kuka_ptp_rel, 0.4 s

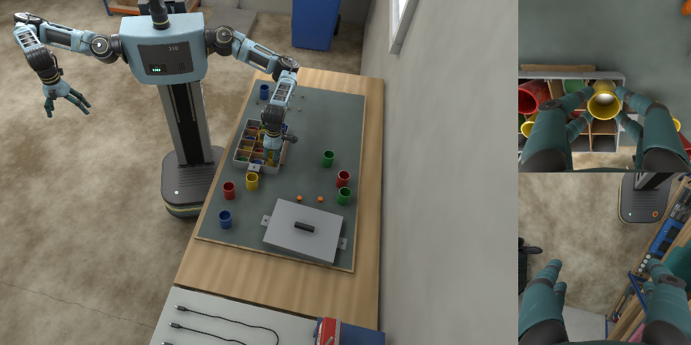R joints 49 112 -28 132 -64 96 119, 297 -370 232, 0 0 -100, 0 100 0, 112, tips 19 -66 131, 19 66 131, -19 66 131, -19 -66 131. L joints 58 62 -52 91 -104 99 3, 494 375 87, 0 0 -100, 94 -35 0, 25, tips 19 20 130, 19 -21 131, -19 -22 131, -19 20 131. Torso joints 692. Base. Camera 1359 204 1135, -60 8 -80, 13 99 1

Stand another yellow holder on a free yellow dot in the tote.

R: PTP_REL {A1 -0.13, A2 -0.16, A3 0.15, A4 -0.05, A5 -0.06, A6 0.09, A7 0.11}
L: PTP_REL {A1 -0.45, A2 -0.12, A3 -0.23, A4 -0.35, A5 -0.26, A6 -0.70, A7 -0.21}
L: GRIP(23.8)
L: SET_thumb({thumb_x 0.4, thumb_y 9.9, thumb_z 2.8})
L: SET_index({index_x -1.0, index_y -16.9, index_z 5.9})
L: SET_middle({middle_x -1.0, middle_y -16.9, middle_z 5.8})
L: SET_ring({ring_x -1.0, ring_y 17.1, ring_z 6.0})
